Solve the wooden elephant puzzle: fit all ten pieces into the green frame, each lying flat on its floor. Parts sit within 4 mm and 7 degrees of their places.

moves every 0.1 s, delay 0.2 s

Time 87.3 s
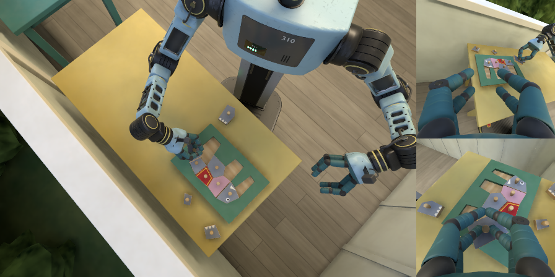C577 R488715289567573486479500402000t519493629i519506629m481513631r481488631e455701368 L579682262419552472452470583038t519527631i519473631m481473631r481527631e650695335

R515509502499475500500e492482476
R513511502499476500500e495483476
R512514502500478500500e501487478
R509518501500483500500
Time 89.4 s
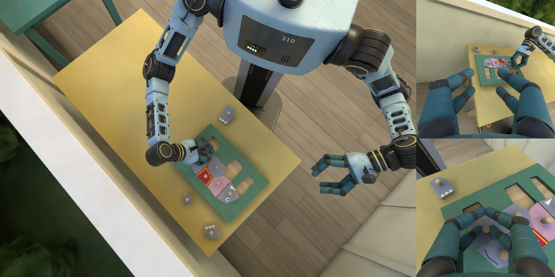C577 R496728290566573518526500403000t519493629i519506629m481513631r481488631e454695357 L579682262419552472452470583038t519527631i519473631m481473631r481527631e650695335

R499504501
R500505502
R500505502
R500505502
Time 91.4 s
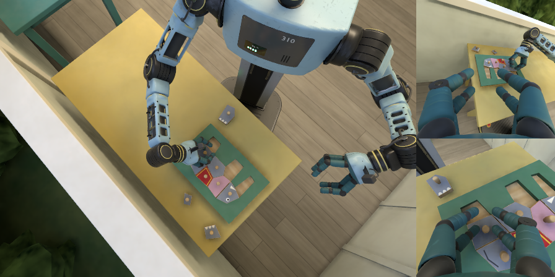C577 R496729290566573518525500403023t519480631i519519631m481520631r481480631e454695357 L579682262419552472452470583038t519527631i519473631m481473631r481527631e650695335

R493475504500502501500r500496500e484488502
R486476506500505500500e481489509
R474480510500511500500
R464484514500516499500
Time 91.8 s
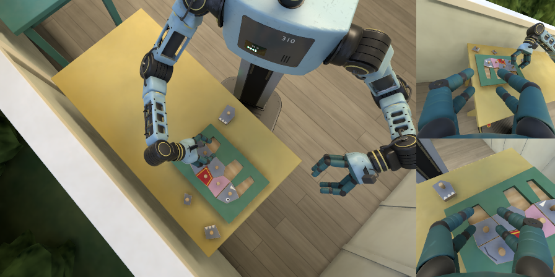C577 R494721291566573515522500403038t519473631i519527631m481527631r481473631e451692358 L580682262419552473452470583038t519527631i519473631m481473631r481527631e650695335

R456488517500520500500
R451491519500521500500
R449494520500522500500
R449496520500522499500
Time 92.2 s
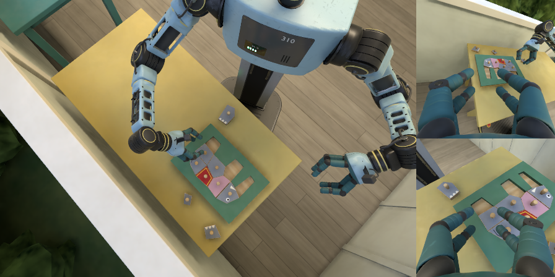C577 R480717296568573501501499400038t519473631i519527631m481527631r481473631e443691369 L579682262419552473452470583038t519527631i519473631m481473631r481527631e650695335

R449498520500522499500
R449499520500523500500
R449503520501523500500e491491542
R450507519501522500500
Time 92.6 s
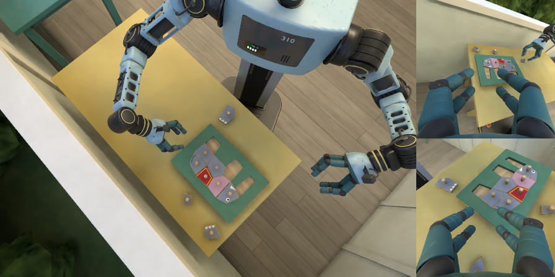C577 R466717301567573486480499402038t519473631i519527631m481527631r481473631e437688384 L579682262419552473452470583038t519527631i519473631m481473631r481527631e650695335

R454514517500520500500
R461519515500517501500
R473521511500512501500
R485520507
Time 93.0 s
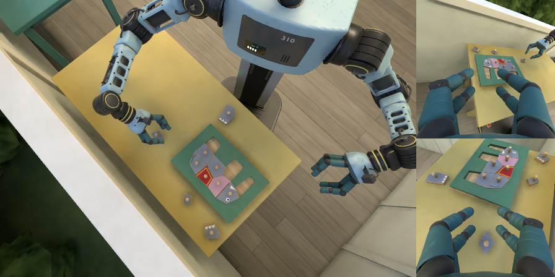C577 R450721306562572470456500410038t519473631i519527631m481527631r481473631e436686396 L579682262419552472452470583038t519527631i519473631m481473631r481527631e650695335

R493514503
hold
R500502501
hold
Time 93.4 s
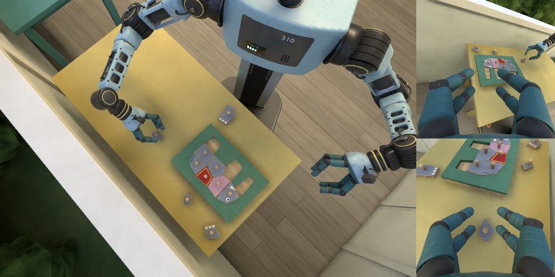C577 R447725307560573467453500412038t519473631i519527631m481527631r481473631e437686398 L579682262419552472452470583038t519527631i519473631m481473631r481527631e650695335

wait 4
R501499500500501500500
hold
hold
R501500500500500500500
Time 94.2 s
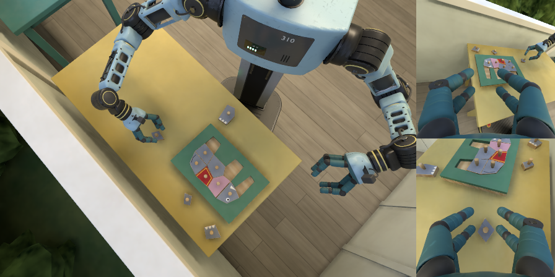C577 R447725307560573467452500412038t519473631i519527631m481527631r481473631e437686399 L579682262419552472452470583038t519527631i519473631m481473631r481527631e650695335

hold
hold
hold
R500506501t500504500i500496500m500495500r500505500
R500514501
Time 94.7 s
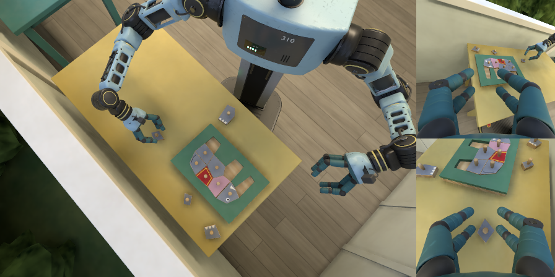C577 R447726307560573467452500412038t519473631i519527631m481527631r481473631e437686398 L579682262419552472452470583038t519527631i519473631m481473631r481527631e650695335

R500520502t500504500i500496500r500505500
R501521501t500504500i500496500m500496500r500504500
R501518501i500496500
R501513501t500504499i500494499m500494499r500507498
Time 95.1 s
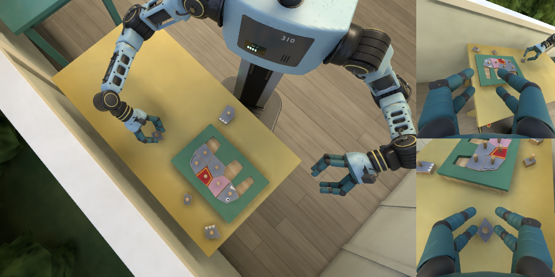C577 R447731307560573467452500412028t519479631i519522631m481521631r481479631e438688398 L579682262419552472452470583038t519527631i519473631m481473631r481527631e650695335

R500508501t500504500i500497500m500496500r500505500
Rt500510500i500490500m500491500r500505500
R500502501i500492501m500497501r500503501
Rt500504500i500497500m500496500r500504500
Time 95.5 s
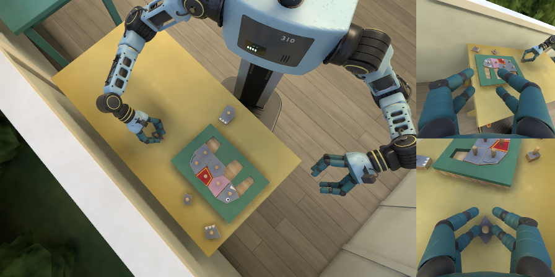C577 R447734307560573467452500412013t519486631i519515631m481515631r481484631e439689398 L579682262419552472452470583038t519527631i519473631m481473631r481527631e650695335

Rt500502500i500497500m500496500r500505500
Rt500503499i500494498m500493498r500507498
Rt500510496i500485493m500484493r500515493
R501498500t500513493i500479489m500478488r500522488
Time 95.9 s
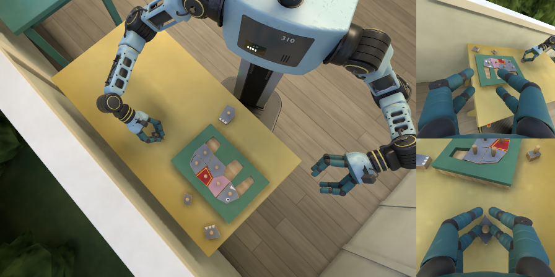C577 R447734307560573467452500412005t519490631i519511630m481513631r481487631e439689398 L579682262419552472452470583038t519527631i519473631m481473631r481527631e650695335

R502491500t500509495i500486492m500481490r500519490
R504481499500501500500t500506497i500490495m500483492r500516492
R511469494500505500500
R520461488500509500500
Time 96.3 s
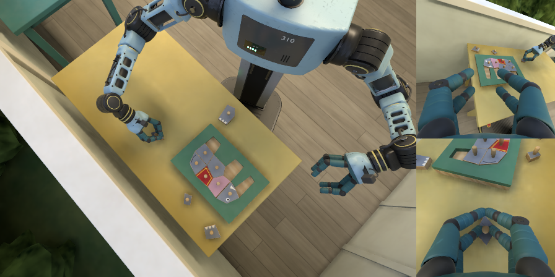C577 R447732307560573467452500412000t519494628i519505628m481512630r481488630e438688398 L579682262419552472452470583038t519527631i519473631m481473631r481527631e650695335

R533460480500515500500
R541464475499519499500
R534474480499516499500
R521485488
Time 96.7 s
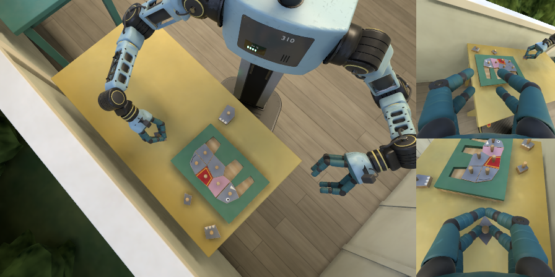C577 R457720300553574458438500421000t519494628i519505628m481512630r481488630e437687399 L579682262419552472452470583038t519527631i519473631m481473631r481527631e650695335

hold
hold
hold
hold
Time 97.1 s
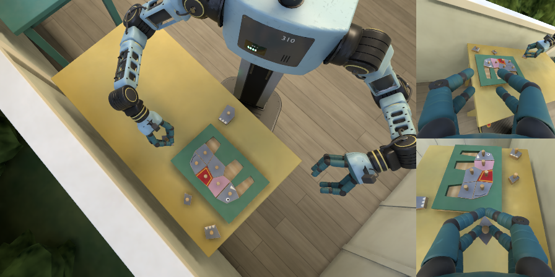C577 R460717298551573455434500425000t519494628i519505628m481512630r481488630e438687399 L579682262419552472452470583038t519527631i519473631m481473631r481527631e650695335

R511496494500505500500
R522493487500510500500
R535492479500516500500
R543492474500520500500
R548493470500523500500
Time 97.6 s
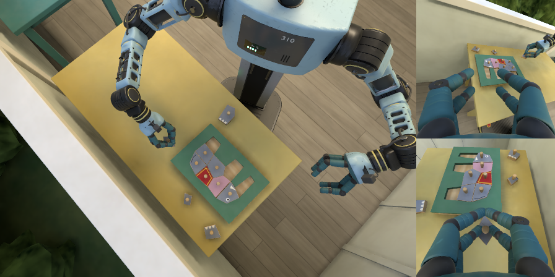C577 R464716296549573452429500429000t519494628i519505628m481512630r481488630e439689397 L579682262419552472452470583038t519527631i519473631m481473631r481527631e650695335

R550493469499525500500
R551494468499525500500
R552495468499525500500
R552495468499525500500
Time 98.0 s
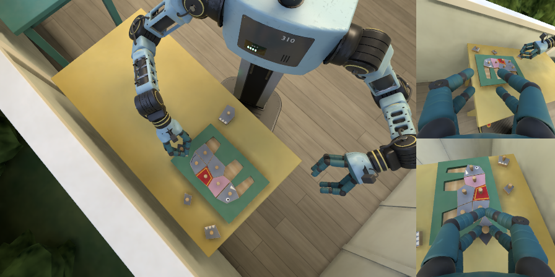C577 R478715286535574442414500448000t519494628i519505628m481512630r481488630e444696388 L579682262419552472452470583038t519527631i519473631m481473631r481527631e650695335

R552496468499525500500
R552497469499525500500
R552498469499525500500i500490495
R552500469499526500500
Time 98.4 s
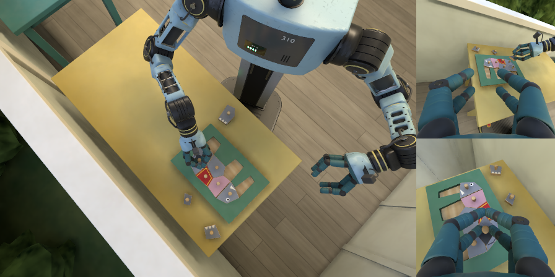C577 R494714275519574435404501473000t519494628i519505628m481512630r481488630e457704373 L579682262419552472452470583038t519527631i519473631m481473631r481527631e650695335

R552502469499526501500
R552505470499525501500
R551508471499525501500
R548514473499523501500e556490467
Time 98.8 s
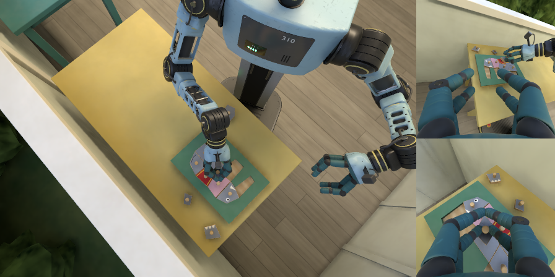C577 R511715263498574432400500504000t519494628i519505628m481512630r481488630e476707359 L580682262419552472452470583038t519527631i519473631m481473631r481527631e650695335

R543519476499521500500e549487472
R532523483499515500500e532488479
R520524490499510500500e520492488
R510520496
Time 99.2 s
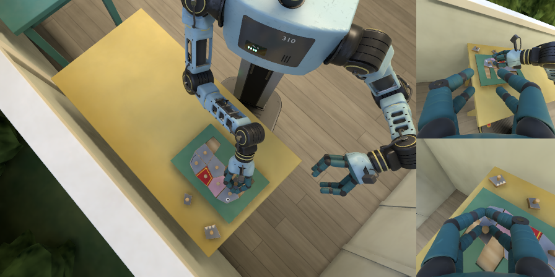C577 R525720254482573434404500527000t519494628i519505628m481512630r481488630e492704349 L580682261419552472452470583038t519527631i519473631m481473631r481527631e650695335

R503514499
hold
R500503501
hold
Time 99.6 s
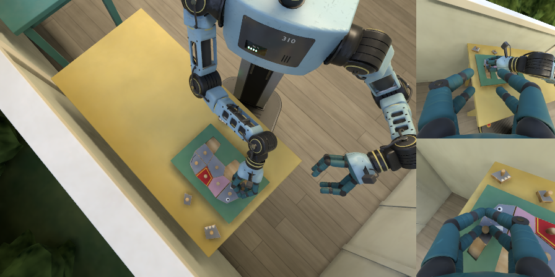C577 R527726253479573435405500531000t519494628i519505628m481512630r481488630e494703349 L579682262419552472452470583038t519527631i519473631m481473631r481527631e650695335

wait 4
R499499502
hold
hold
hold
R499502501
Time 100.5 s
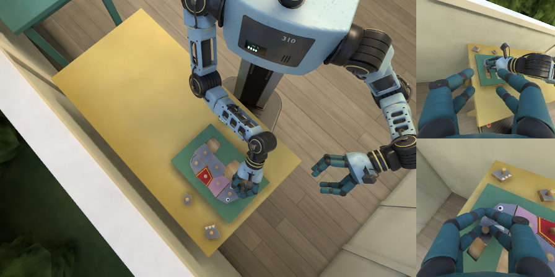C577 R527726253479573435405500531000t519494628i519505628m481512630r481488630e494703349 L580682262419552472452470583038t519527631i519473631m481473631r481527631e650695335

R499504501
R499505501
R499505501
hold
R498502501
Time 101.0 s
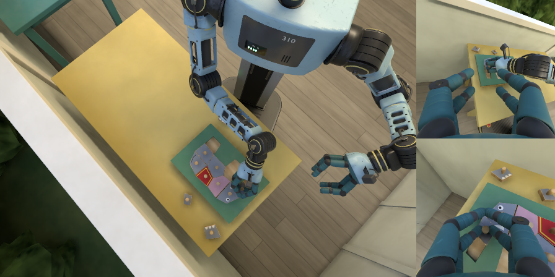C577 R527727253479573435405500531000t519494628i519505628m481512630r481488630e494703349 L580682262419552472452470583038t519527631i519473631m481473631r481527631e650695335

R498502501
R499503501
R500504501
R500505501
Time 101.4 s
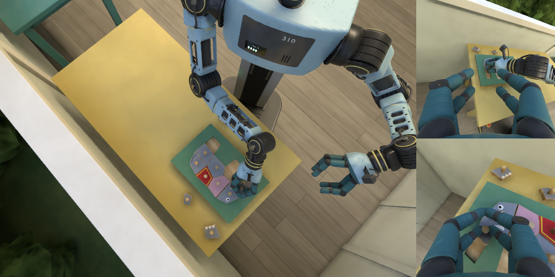C577 R527728253479573435405500531000t519494628i519505628m481512630r481488630e494703349 L580682262419552472452470583038t519527631i519473631m481473631r481527631e650695335

R500505501
R499504501
hold
hold
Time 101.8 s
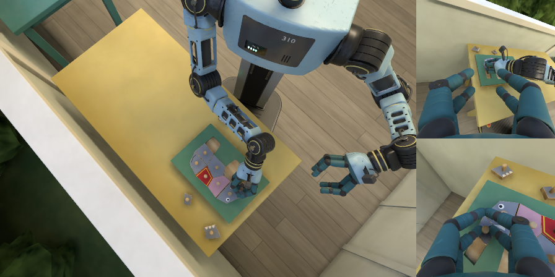C577 R527730253479573435405500531000t519494628i519505628m481512630r481488630e494704350 L580682262419552472452470583038t519527631i519473631m481473631r481527631e650695335

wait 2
Rt500502499i500495498m500488495r500511495
Rt500494502i500505502m500499499r500502499
Rt500489502i500512503m500506500r500495500
Rt500489502i500513503m500507501r500494501
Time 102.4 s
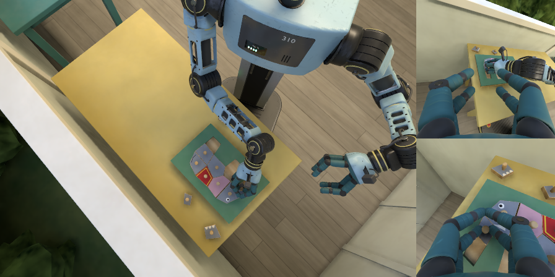C577 R527730253479573435405500531000t519493629i519505628m481512630r481487630e494704350 L580682262419552472452470583038t519527631i519473631m481473631r481527631e650695335

Rt500493501m500506501r500494501
Rr500497501
Rm500501500r500499500
hold
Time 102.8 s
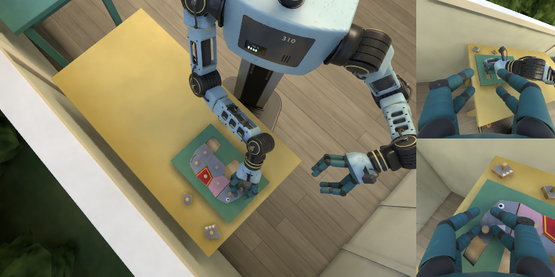C577 R527730253479573435405500531020t519482631i519518631m481519631r481481631e494704350 L580682262419552472452470583038t519527631i519473631m481473631r481527631e650695335

R500494502
R500488502t500494500i500506500m500506500r500494500
R500481501t500491500i500509500m500508500r500492500
R498476501
R493474500500502500500
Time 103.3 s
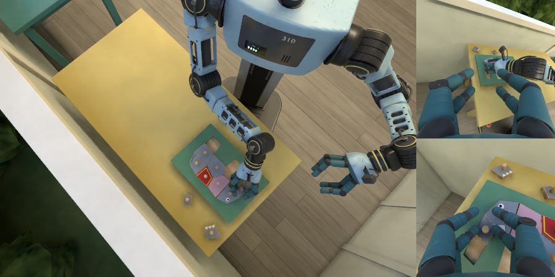C577 R527728253479573435405500531026t519479631i519521631m481521631r481479631e494704349 L580682262419552472452470583038t519527631i519473631m481473631r481527631e650695335

R484475498500505501500m500502500r500498500e495494491
R470479495499509501500
R456483492499512501500
R445488491498515501500
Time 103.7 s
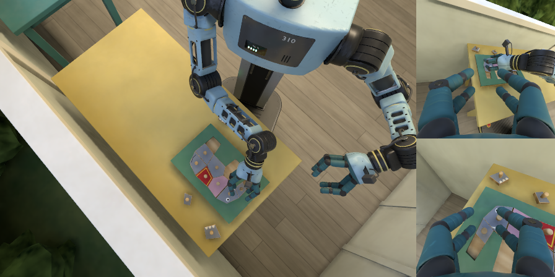C577 R523720252476573436406500535038t519473631i519527631m481527631r481473631e493702347 L580682262419552472452470583038t519527631i519473631m481473631r481527631e650695335

R438490490498517501500
R434494490498519501500e482494495
R434497489498519501500
R433501489498519502500
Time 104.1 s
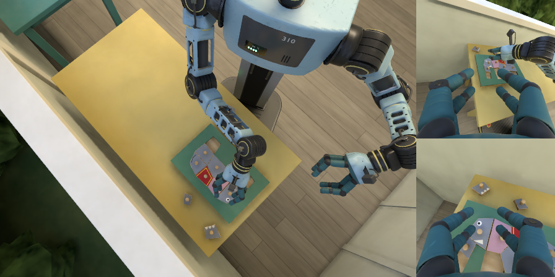C577 R504717249465572440414500550038t519473631i519527631m481527631r481473631e488701346 L579682262419552472452470583038t519527631i519473631m481473631r481527631e650695335

R436505489498518502500
R443512491498516502500
R453518493498514501500
R468521496498509501500
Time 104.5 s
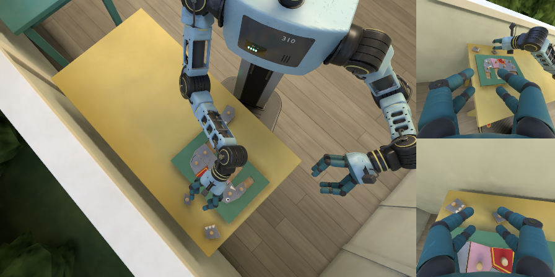C577 R486718246454570446424500565038t519473631i519527631m481527631r481473631e484699344 L580682262419552472452470583038t519527631i519473631m481473631r481527631e650695335

R481520498499505501500
R491514500
hold
hold
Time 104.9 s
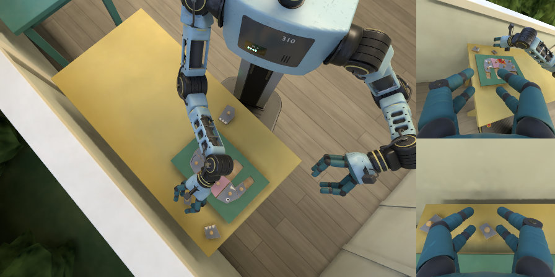C577 R475724244447569450431500572038t519473631i519527631m481527631r481473631e483699344 L580682262419552472452470583038t519527631i519473631m481473631r481527631e650695335

hold
hold
R500507501t500505500i500495500m500495500r500505500
R500515502500501500500e499500500
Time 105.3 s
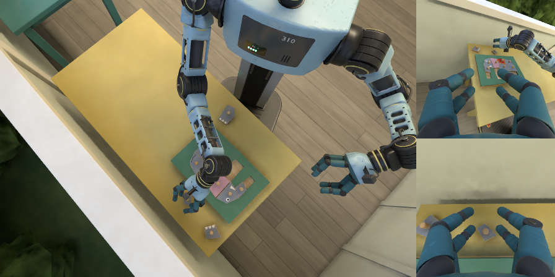C577 R475725244447569450431500572038t519473631i519527631m481527631r481473631e483699344 L580682262419552472452470583038t519527631i519473631m481473631r481527631e650695335

R500520502i500495500m500495500r500505500
R500521502t500501500i500499500m500498500r500501500
R500517501t500505499i500491498m500491498r500509498
R500513501t500504500i500495500m500495500r500505500
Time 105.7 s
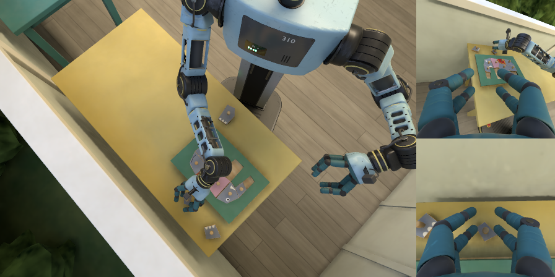C577 R475730244447569450432500573029t519478631i519522631m481522631r481478631e483699345 L580682262419552472452470583038t519527631i519473631m481473631r481527631e650695335

R500507501t500511500i500489500m500490500r500511500
R499504501t500503500i500496499m500495499r500504499
R499502501t500510497i500485494m500484494r500515494
Rt500501500i500499500m500498500r500502500
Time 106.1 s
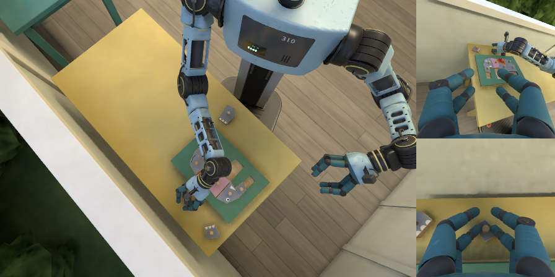C577 R475734244447569451432500573012t519486631i519513630m481513631r481486631e483699345 L580682262419552472452470583038t519527631i519473631m481473631r481527631e650695335

Rt500507498i500490497m500488496r500512496
Rt500511495i500485493m500479490r500521490
Rt500515492i500479488m500473485r500527485
R500498501t500511494i500483490
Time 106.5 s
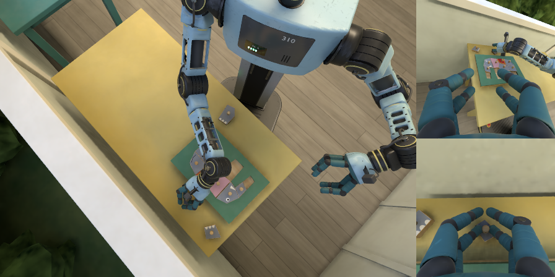C577 R475734244447569450432500573000t519493628i519504627m481512630r481488630e483699345 L580682262419552472452470583038t519527631i519473631m481473631r481527631e650695335

R500491502499499500500t500510495i500485491m500475486r500525486
R502481502499497500500
R506471503500492500500
R511464504500487500500
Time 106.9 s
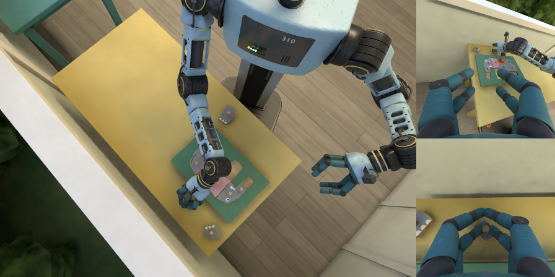C577 R476732244447569450431500572000t519493628i519504627m481512630r481488630e483700345 L580682261419552473452470583038t519527631i519473631m481473631r481527631e650695335

R516466505500481500500
R517471506500479500500e484504510
R513481505500483500500
R508489504
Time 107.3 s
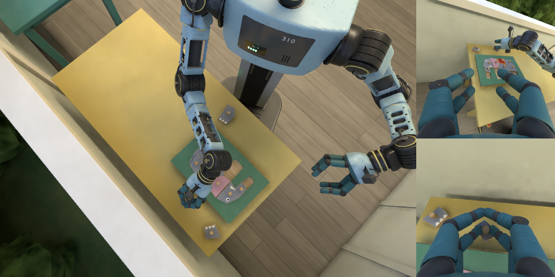C577 R480722245457569442420500559000t519493628i519504627m481512630r481488630e479701348 L580682262419552473452470583038t519527631i519473631m481473631r481527631e650695335

hold
hold
hold
hold
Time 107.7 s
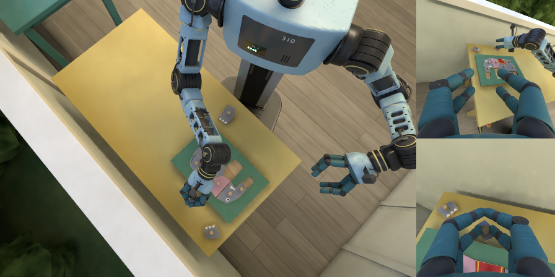C577 R482719246462569438415500552000t519493628i519504627m481512630r481488630e477701349 L580682262419552472452470583038t519527631i519473631m481473631r481527631e650695335

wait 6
R504496502500495500500
R509493503500489500500
R514491505500482500500
R518490506499478500500
R520491507499475500500
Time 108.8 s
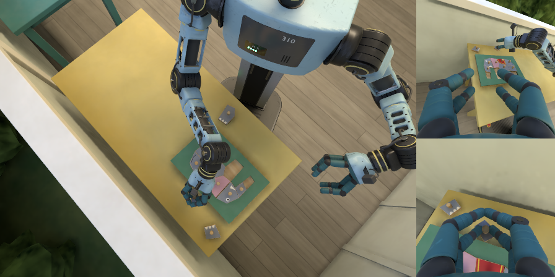C577 R486717246470569434409500541000t519493628i519504627m481512630r481488630e476702350 L580682262419552473452470583038t519527631i519473631m481473631r481527631e650695335

R522492507500474499500e482500510
R522493507500474499500
R522494507500474500500
R522495508500473500500
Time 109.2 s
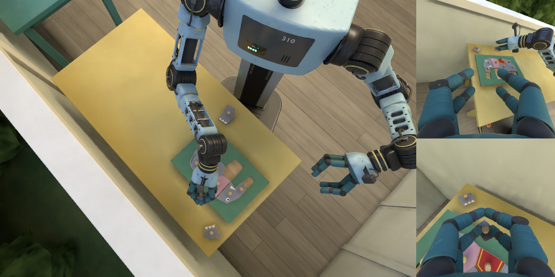C577 R493715248489569428401500515000t519493628i519504627m481512630r481488630e471702354 L580682262419552472452470583038t519527631i519473631m481473631r481527631e650695335

R522496508500473500500
R522496508500473499500
R522497507500473499500
R522497507500473499500
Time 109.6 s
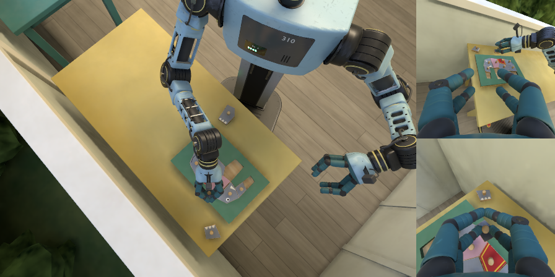C577 R501714250510569428401499486000t519493628i519504627m481512630r481488630e466702356 L580682262419552472452470583038t519527631i519473631m481473631r481527631e650695335

R522498507500473499500e487491498
R522498508500473499500e488491496
R522498508500473499500e490490494
R522499508500474500500e493491493
